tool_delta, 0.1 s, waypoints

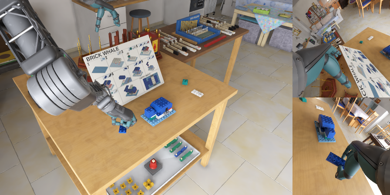R -95 693 663, -4 100 3, 100 4 -5, 17, tips 17 22 107, 17 64 108, 6 45 65, -10 43 57. L -182 368 1001, 0 100 0, -76 0 -65, 96, tips 15 12 123, 21 -106 124, 4 -106 125, -13 -107 122. Base. Camera 747, 0 62 78, 100 0 0

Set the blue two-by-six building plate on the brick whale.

R566571457505500439485t500503499i501495498m500500500r500500500 L501500501500500500500 B500500500
